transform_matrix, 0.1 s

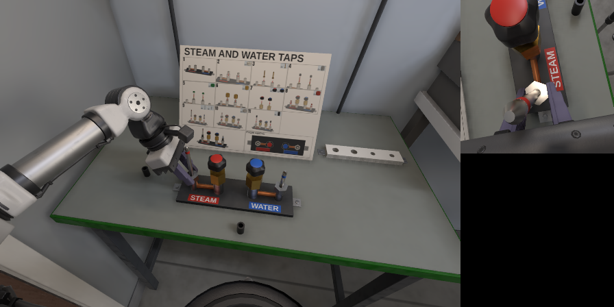R 591 164 66, 1 -43 -90, -100 -2 0, 28. Base. Head 8 46. Camera 250 12 514, 69 10 -72, 15 -99 0
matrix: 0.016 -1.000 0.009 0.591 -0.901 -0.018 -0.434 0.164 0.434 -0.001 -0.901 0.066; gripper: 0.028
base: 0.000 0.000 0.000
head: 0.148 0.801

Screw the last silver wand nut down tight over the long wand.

matrix: -0.330 -0.930 -0.159 0.592 -0.839 0.367 -0.403 0.164 0.433 0.000 -0.901 0.066; gripper: 0.018
